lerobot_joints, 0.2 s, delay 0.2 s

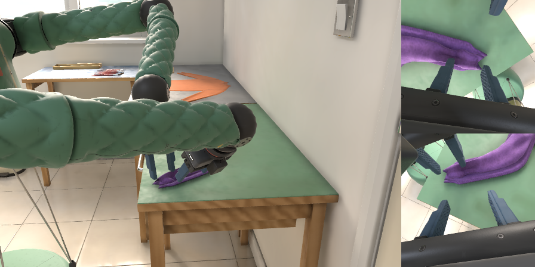R joints 92 61 -103 99 131 -79 -96, 708 -322 842, -37 54 -76, 83 56 0, 63. L joints 101 0 -109 97 93 -74 40, 633 -262 820, 9 6 -99, -82 -56 -11, 44. Torso joints 558. Base. Camera 671 -1067 1220, 7 93 -35, 100 -8 0
{"right_j1.pos": 92.2, "right_j2.pos": 61.0, "right_j3.pos": -103.5, "right_j4.pos": 98.6, "right_j5.pos": 130.6, "right_j6.pos": -78.7, "right_j7.pos": -95.6, "right_grip.pos": 58, "left_j1.pos": 100.8, "left_j2.pos": -0.4, "left_j3.pos": -108.7, "left_j4.pos": 97.3, "left_j5.pos": 93.3, "left_j6.pos": -74.0, "left_j7.pos": 40.0, "left_grip.pos": 40, "t1.pos": 558.0, "forward.pos": 0.0, "left.pos": 0.0, "turn_left.pos": 0.0}

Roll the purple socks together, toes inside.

{"right_j1.pos": 91.7, "right_j2.pos": 60.9, "right_j3.pos": -103.3, "right_j4.pos": 98.5, "right_j5.pos": 131.0, "right_j6.pos": -78.8, "right_j7.pos": -95.7, "right_grip.pos": 79, "left_j1.pos": 99.7, "left_j2.pos": -0.6, "left_j3.pos": -109.4, "left_j4.pos": 97.0, "left_j5.pos": 92.2, "left_j6.pos": -73.4, "left_j7.pos": 40.3, "left_grip.pos": 40, "t1.pos": 557.4, "forward.pos": 0.0, "left.pos": 0.0, "turn_left.pos": 0.0}
